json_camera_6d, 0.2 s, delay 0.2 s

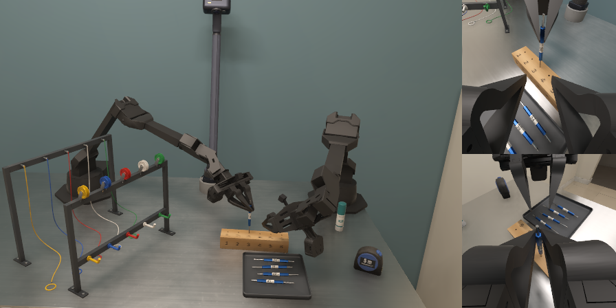R 55 158 1164, 58 74 -35, -71 25 -65, 6. L 108 193 1114, -57 35 75, 73 -21 65, 33. Camera 671, 3 -94 -34
{"right": {"position": [0.055, 0.158, 1.164], "rotation": [0.395, -0.631, -0.668, -0.715, 0.246, -0.655], "gripper": 0.006}, "left": {"position": [0.108, 0.193, 1.114], "rotation": [-0.386, -0.913, 0.130, 0.728, -0.214, 0.652], "gripper": 0.033}}

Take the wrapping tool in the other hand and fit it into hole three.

{"right": {"position": [0.055, 0.163, 1.166], "rotation": [0.395, -0.631, -0.667, -0.714, 0.245, -0.655], "gripper": 0.000}, "left": {"position": [0.108, 0.192, 1.114], "rotation": [-0.386, -0.913, 0.129, 0.727, -0.216, 0.652], "gripper": 0.032}}
